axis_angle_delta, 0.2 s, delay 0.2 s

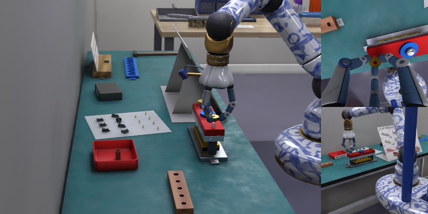R 486 120 128, 0 0 -100, -78 -62 0, 23, tips 0 -19 146, 18 10 146, -16 10 146. Base. Camera 948 1368 623, -23 -91 -34, -97 23 2

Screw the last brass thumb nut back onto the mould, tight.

position: 0.0 0.0 -1.0; rotation: -0.01 0.00 1.00 5.2; gripper: 0.8; thumb: 0.0 1.2 -0.5; index: -1.6 -1.0 -0.8; middle: 1.4 -0.7 -0.7
base: 0.0 0.0 0.0
